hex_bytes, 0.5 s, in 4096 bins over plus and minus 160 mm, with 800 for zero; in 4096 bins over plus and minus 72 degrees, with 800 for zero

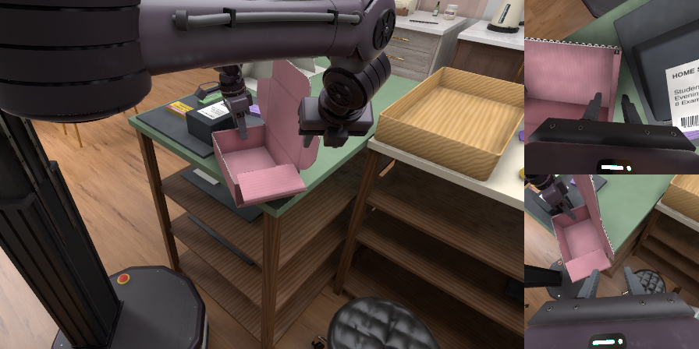R 117 326 528, -3 82 57, 100 2 2, 45. L -53 481 821, 16 99 -2, -33 7 94, 36. Base. Camera 544, 1 61 79, 100 -1 0

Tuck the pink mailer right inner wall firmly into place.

8067F67FE80080080097382F80F9157FC8057FFFFD800800800
